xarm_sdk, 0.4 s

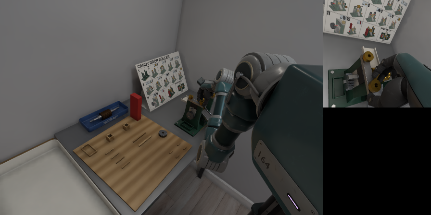R -19 -556 197, 0 0 -100, 5 -100 0, 32, tips 15 23 124, 23 70 125, 6 69 125, -10 40 66, -21 39 60. Base. Camera 351 146 703, -18 -78 -60, -98 14 11
arm.set_servo_cartesian([-18.8, -555.6, 197.1, 180.0, -0.2, 2.7])
arm.set_gripper_position(279)
arm.move_thumb(14.8, 23.2, 124.2)
arm.move_index(23.5, 70.1, 125.2)
arm.move_middle(6.2, 69.5, 124.9)
arm.move_ring(-9.7, 39.9, 65.9)
arm.move_little(-21.4, 38.7, 59.8)
base.move(0.0, 0.0, 0.0)

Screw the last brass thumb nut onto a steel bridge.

arm.set_servo_cartesian([-19.1, -555.7, 196.7, 180.1, -0.2, 35.7])
arm.set_gripper_position(278)
arm.move_thumb(14.9, 23.1, 124.3)
arm.move_middle(6.0, 70.0, 125.6)
arm.move_ring(-9.7, 40.0, 65.9)
arm.move_little(-21.2, 38.7, 59.9)
base.move(0.1, 0.0, 0.0)
